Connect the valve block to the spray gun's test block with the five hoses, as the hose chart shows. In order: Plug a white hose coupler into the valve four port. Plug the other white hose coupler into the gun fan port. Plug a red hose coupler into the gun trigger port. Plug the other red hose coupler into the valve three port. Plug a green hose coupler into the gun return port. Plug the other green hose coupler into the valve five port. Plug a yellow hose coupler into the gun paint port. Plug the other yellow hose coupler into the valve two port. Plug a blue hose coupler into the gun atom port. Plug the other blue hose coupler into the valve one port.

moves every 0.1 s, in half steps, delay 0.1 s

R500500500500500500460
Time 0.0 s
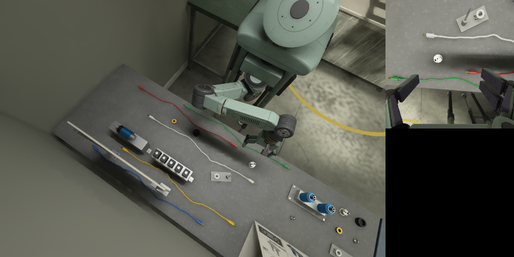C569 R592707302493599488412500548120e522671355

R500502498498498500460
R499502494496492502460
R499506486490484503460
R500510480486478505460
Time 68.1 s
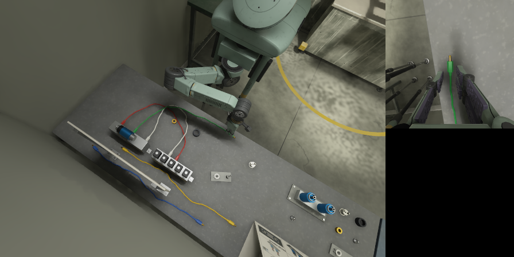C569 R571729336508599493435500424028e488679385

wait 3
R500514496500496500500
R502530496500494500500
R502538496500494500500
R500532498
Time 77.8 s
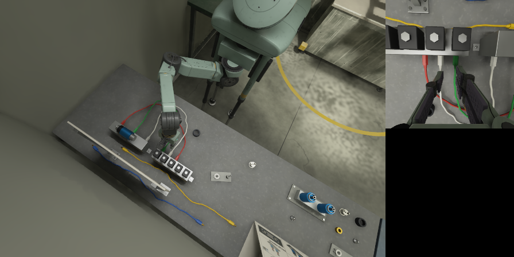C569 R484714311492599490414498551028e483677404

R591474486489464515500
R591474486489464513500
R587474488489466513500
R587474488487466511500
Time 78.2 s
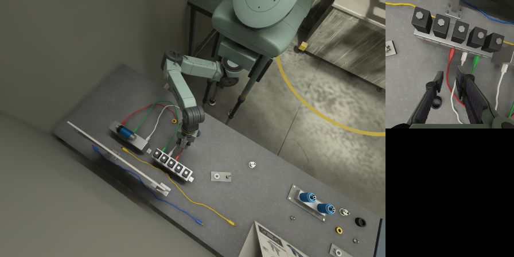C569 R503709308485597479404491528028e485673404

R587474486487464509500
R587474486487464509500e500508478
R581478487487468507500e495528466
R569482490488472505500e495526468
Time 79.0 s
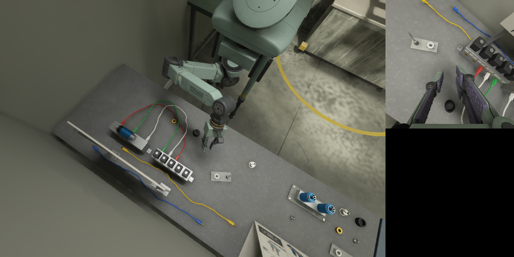C569 R531700304486590459402482492028e486674397

R500500500
hold
B501501500
B505506500
B510514500
B516522500
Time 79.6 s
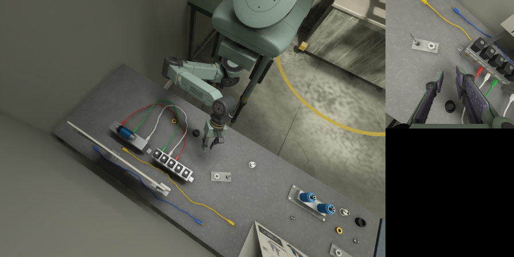C569 R531700303487590458402482492028e486674396

B521529500
B525534499
B527538499
B528539500
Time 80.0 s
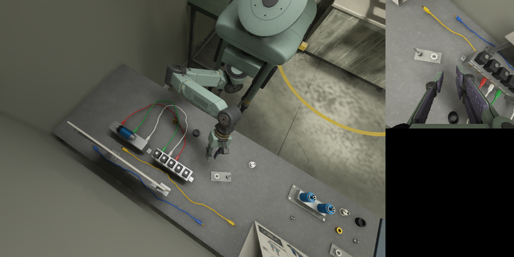C569 R536700290487590458402482492028e491674383

B527539500
B526536500
B523531499
B519526499
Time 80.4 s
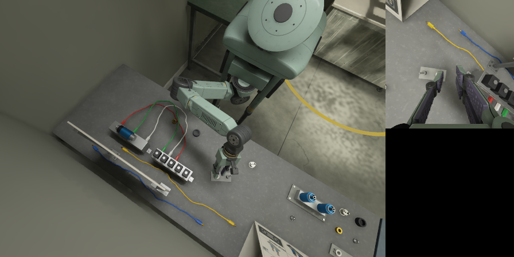C569 R543701271487590459402482492028e498674364

B513519500
B507511500
hold
hold
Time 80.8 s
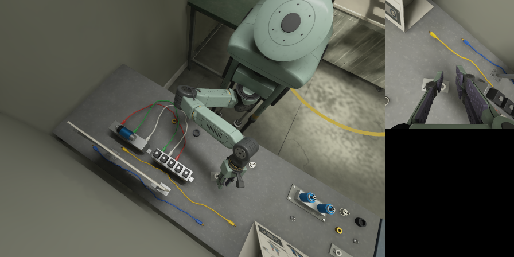C569 R547701262487590459402482492028e502674354

hold
hold
hold
R503506488500494502500
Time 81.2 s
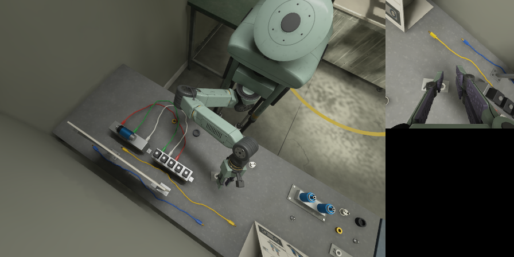C569 R547700262487590459402482492028e502674355

R508514473500488504500
R514526453501480508500
R517534438501472510500
R520538430501466512500
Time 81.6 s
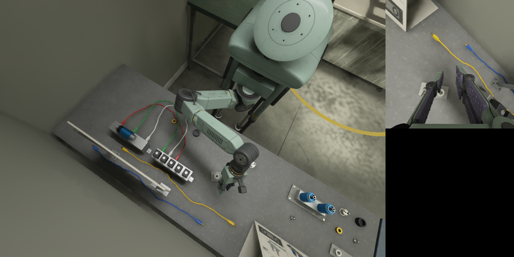C569 R549704255488590458404478482028e503675350

R520538430499464514500
R520538430499464514500
R518536434503464514500
R519536436509464507500
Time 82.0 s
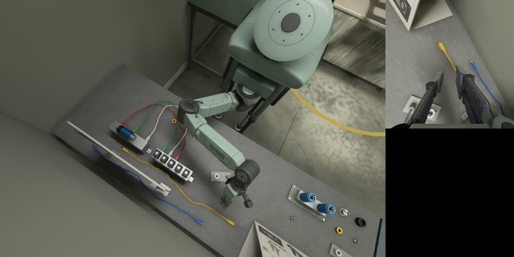C569 R553712240490589456414470458028e506679339

R519534440514466501500
R516530448520470496500
R514526455526472494500
R513522465530476493500
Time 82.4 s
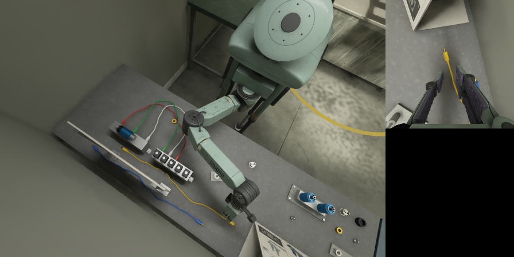C569 R556719228499594466427476436028e511683326

R511524467532478493500
R509526469530478495500
R508530475524480498500
R507530483514482499500
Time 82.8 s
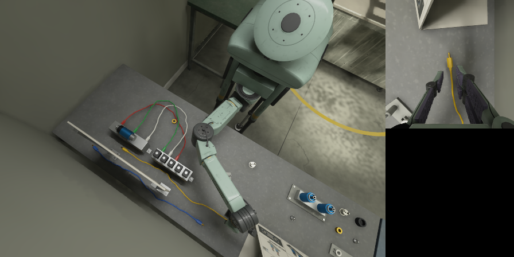C569 R558724221508599488438496421028e522686312

R503532488508486499500
R501520494
hold
hold
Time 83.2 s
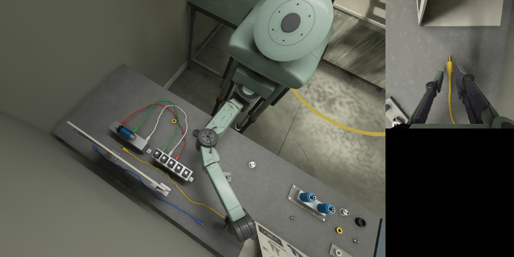C569 R559729219509599495445501416028e527689307

hold
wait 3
R500514498500498500500
R502530498
R502538498500498500500
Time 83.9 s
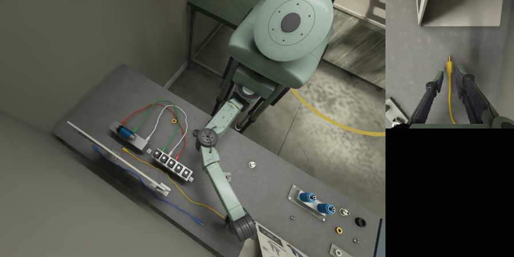C569 R559730219509599494445500416028e527689307

R502534498
R500520500
hold
hold
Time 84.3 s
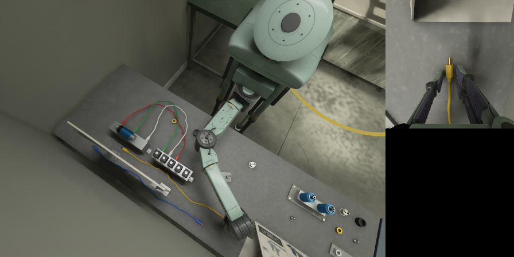C569 R559737219509599494446500416028e526693307

R500500500500500500472
hold
hold
hold
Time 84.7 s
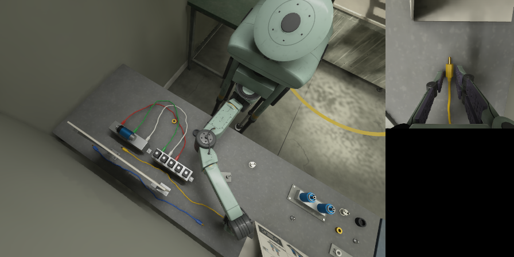C569 R559737219509599494446500416024e526693307

hold
hold
hold
hold
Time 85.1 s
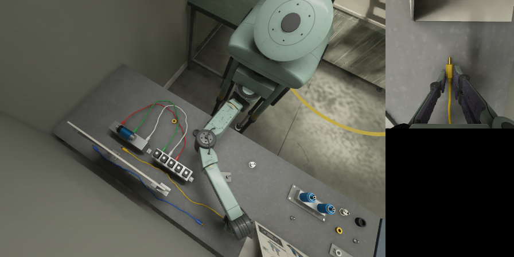C569 R559737219509599494446500416015e526693307

hold
hold
R500484500
R500464502498500500500
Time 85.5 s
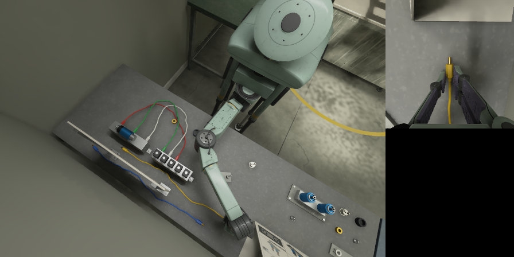C569 R559737219509599494446500416015e526693307

R503438506494502501500
R505418510490504501500
R508404517486504499500
R508394521484504499500
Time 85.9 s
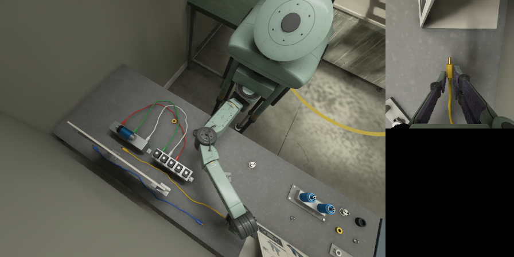C569 R560725220508599490445497417015e525687309

R506392524482506500500
R508390521482506502500
R508394523482504502500e494458529
R508392525482504500500
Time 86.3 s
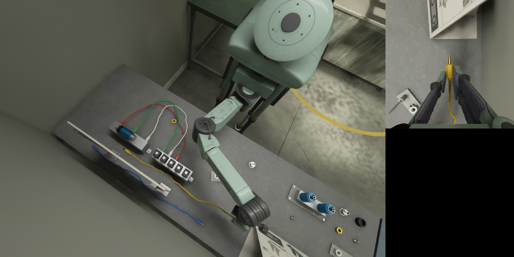C569 R561703225507597477442486420015e523676316

R509398529482504498500
R511396535484502497500
R514398545484502495500
R514402551485500493500
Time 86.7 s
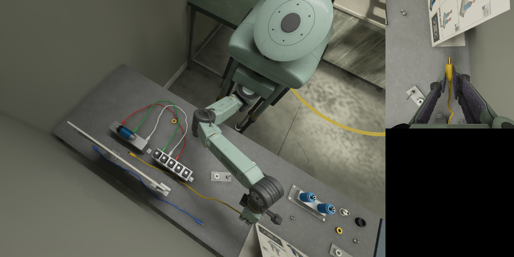C569 R563681231507593464440476424014e521667323

R515410555487500491500
R517412561489498489500
R520418567489498487500
R520418573489498485500
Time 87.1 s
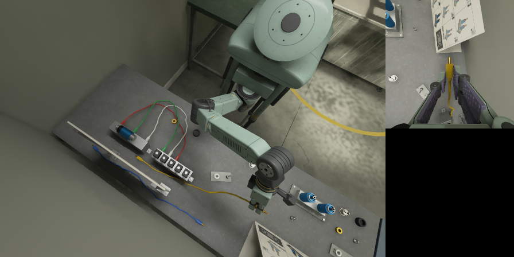C569 R567661243513588455438471427014e520661332

R521424574490496483500
R523424578490496483500
R523430580492496481500e487496531
R523432584492496481500e486500529
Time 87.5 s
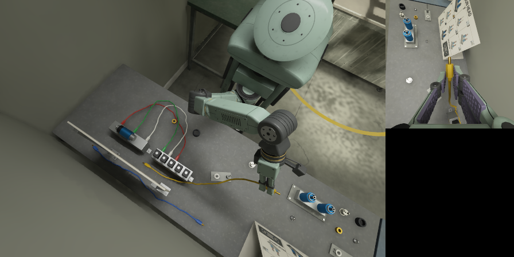C569 R571644258524582448436473428014e516658341

R521436584494496478500
R524438588494496478500
R524440590494496476500
R524438590494496476500
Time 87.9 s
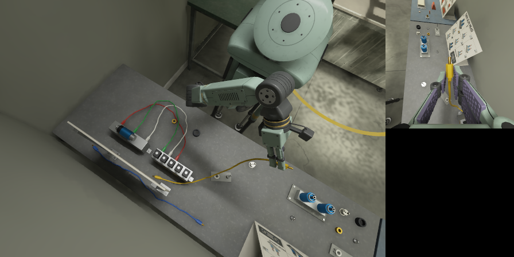C569 R576631276536574444434478428014e514657347

R524438588494496476500
R524440588492496479500
R526440590492496477500
R524438590494496476500
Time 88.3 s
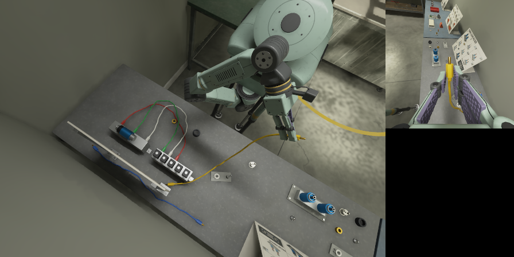C569 R581618295549564441433484428014e512656355

R524438588494498476500e500492522
R524438588492498477500
R524440588492498477500
R522438588492498477500
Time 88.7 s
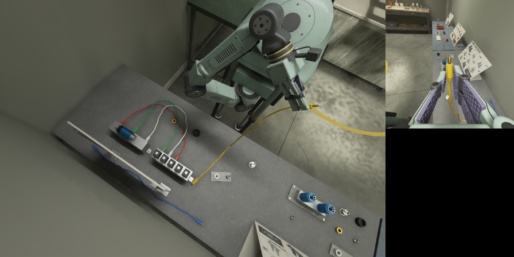C569 R586605314559552438432491427014e512655360

R521442584492498479500
R520450573494500480500
R515460557495500484500
R509474537495500490500e502494544
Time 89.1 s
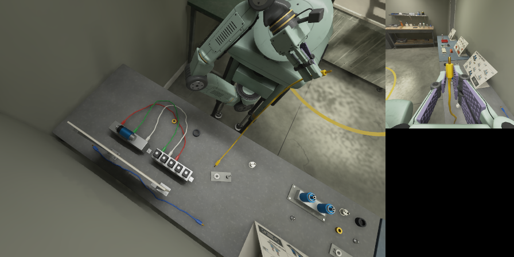C569 R591593332566539436431498428014e513651368

R506486520497500494500e500498542
Re500500520
hold
hold
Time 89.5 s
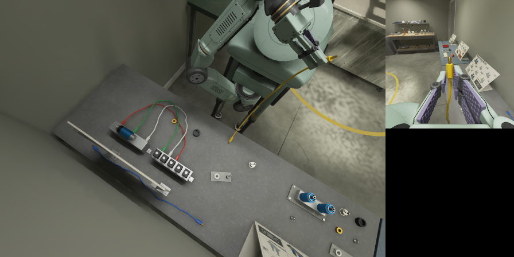C569 R593589337568534435431500428014e513651375

hold
hold
hold
hold
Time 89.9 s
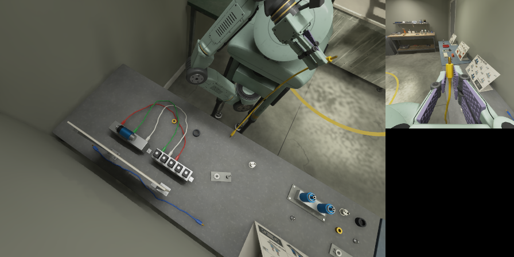C569 R592589337568534435431500428014e513651375

hold
hold
hold
hold
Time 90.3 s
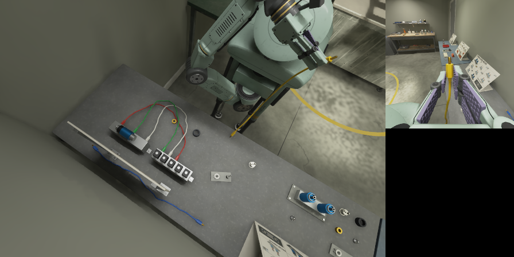C569 R592589337568534435431500428014e513651375

hold
hold
hold
hold
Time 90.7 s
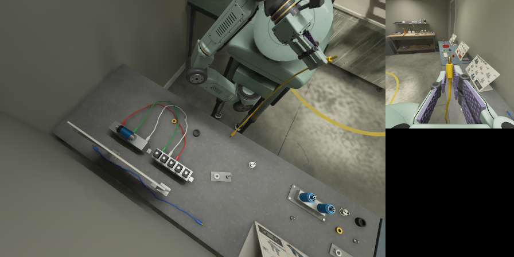C569 R592589337568534435431500428014e513651375

R493492493496502500500
R484484483490508499500
R473472472482514498500
R465462463476520498500
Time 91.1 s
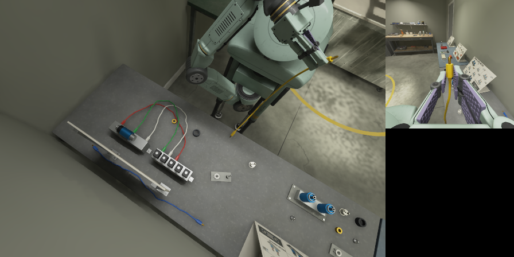C569 R590587335566531431428497430014e513651375

R458452455470524499500
R452450452468526501500
R446454453468526503500
R440458457468528505500
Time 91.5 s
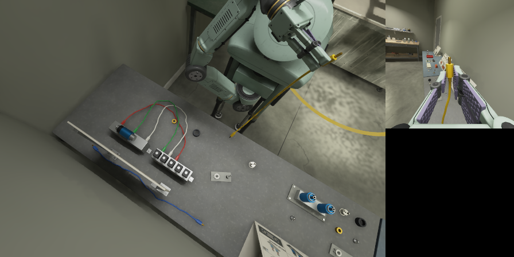C569 R581577326553515417418484445014e513651379

R432468462471530509500
R427478470475532512500
R420494483483534516500
R417512495489536515500e491520539
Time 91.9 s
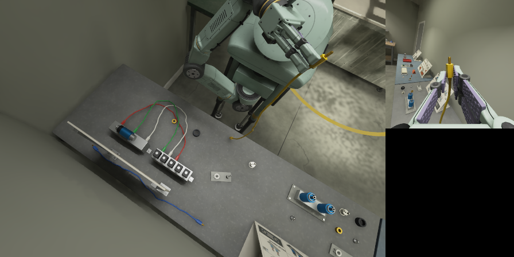C569 R567572318533501406411469468014e512654384

R413532512499538514500e490526549
R416550525507536513500e493526559
R419566541517536511500e495528555
R424578549521536508500e497530552
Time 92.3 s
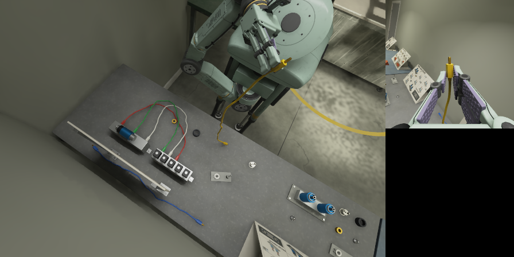C569 R549579321507504400409459492014e510659394

R432584554524532504500e501528556
R437586558528530502500e507526562
R439588562530530499500e509528561
R441586559528530498500e518528571
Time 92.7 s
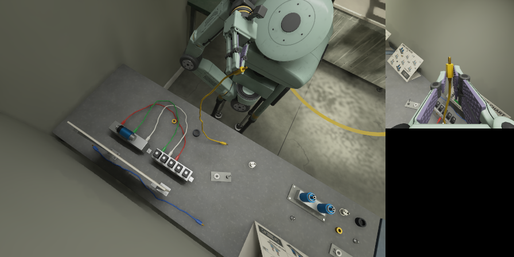C569 R535597333484520403410457506014e509666406

R441588561528530498500e536530595
R441586561528530496500e556530612
R441584561526528496500e566528607
R439588562526528494500e569528596
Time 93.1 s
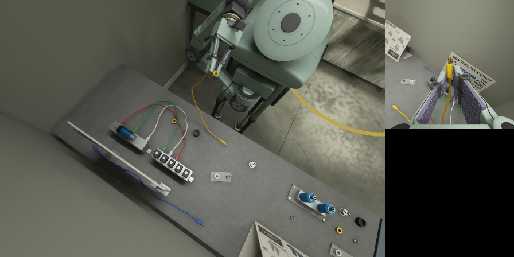C569 R522616346465539415411457517014e516673424

R439588558525528492500e572524584
R438588554525528492500e562522565
R436592550525526490500e563522559
R434592544523526488500e554518545
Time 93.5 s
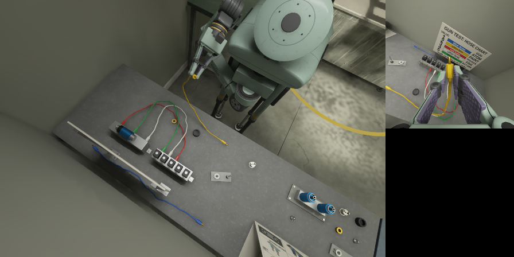C569 R509634358452555431414458527014e530679442

R431592540521526488500e535520531
R431592532519524486500
R428594524519520484500
R427594520517520482500
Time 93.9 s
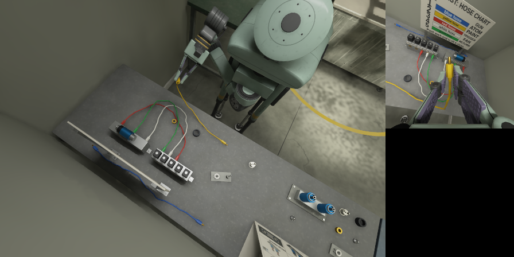C569 R495654365448568449415462536014e538684449

R427594512515518483500
R426592504513516483500e494510499
R425590496511512483500e500494498
R425588490508512481500e489492491
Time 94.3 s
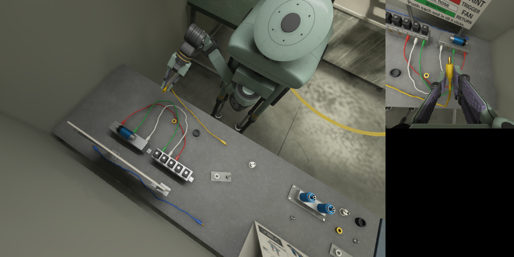C569 R479674368453580462415469543014e536688449

R424588484506510481500
R422588477504508482500
R423586473502506482500
R423584473502506480500
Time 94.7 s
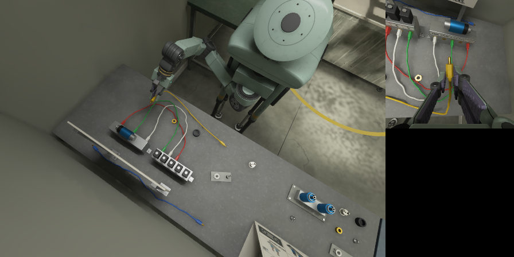C569 R463693364463587469414480547014e531689446

R423584471502506480500
R423586471502506482500
R423586469502504482500
R425584468502504482500
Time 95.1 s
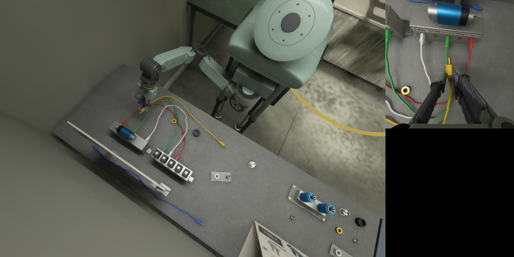C569 R447711359475593472414492550014e519693437

R435576464503506486500
R448564460501508492500
R465546463500506498500
R477530470498506502500
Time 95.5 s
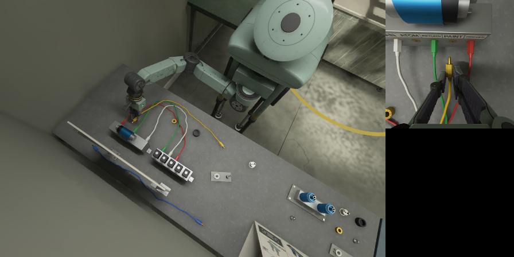C569 R435726352484595474415501553014e509698426

R488514481
hold
R500498498500500500500
hold
